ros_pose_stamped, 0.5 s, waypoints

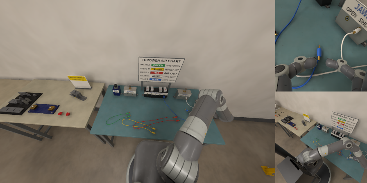R 569 -360 36, 50 51 -70, 80 -57 16, 20, tips 0 -22 158, 30 125 157, 0 21 160, -30 125 157. Base. Head 6 49. Camera 18 164 916, 66 7 -75, 10 -99 0
pose: {position: {x: 0.5691, y: -0.3600, z: 0.0357}, orientation: {x: -0.806, y: -0.448, z: -0.372, w: 0.110}}
gripper: {position: 0.0201}
thumb: {thumb_x: 0.0000, thumb_y: -0.0225, thumb_z: 0.1581}
index: {index_x: 0.0303, index_y: 0.1249, index_z: 0.1568}
middle: {middle_x: 0.0000, middle_y: 0.0210, middle_z: 0.1603}
ring: {ring_x: -0.0303, ring_y: 0.1250, ring_z: 0.1568}
base: {forward: 0.0000, left: 0.0000, turn_left: 0.000}
head: {pan: 0.102, tilt: 0.851}

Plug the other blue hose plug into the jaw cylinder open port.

pose: {position: {x: 0.5823, y: -0.3416, z: 0.0107}, orientation: {x: -0.802, y: -0.450, z: -0.376, w: 0.112}}
gripper: {position: 0.0213}
thumb: {thumb_x: 0.0000, thumb_y: -0.0234, thumb_z: 0.1582}
index: {index_x: 0.0303, index_y: 0.1252, index_z: 0.1567}
middle: {middle_x: 0.0000, middle_y: 0.0210, middle_z: 0.1602}
ring: {ring_x: -0.0303, ring_y: 0.1254, ring_z: 0.1573}
head: {pan: 0.100, tilt: 0.851}
